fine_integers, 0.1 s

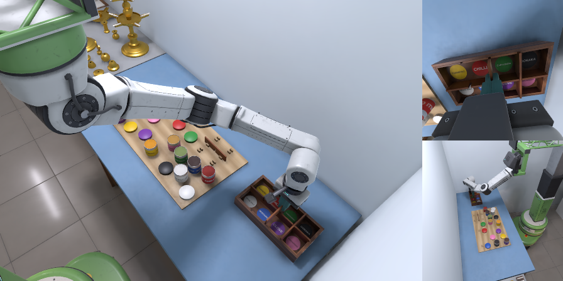R 750 -301 76, 0 0 -100, 2 -100 0, 4. Base. Camera 279 -462 935, 42 47 -78, 77 -64 3
75005,-30113,7632,-31408,-369,-15,402,0,0,0

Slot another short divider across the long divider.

74997,-30210,7294,-31417,-365,-21,2,4,0,0
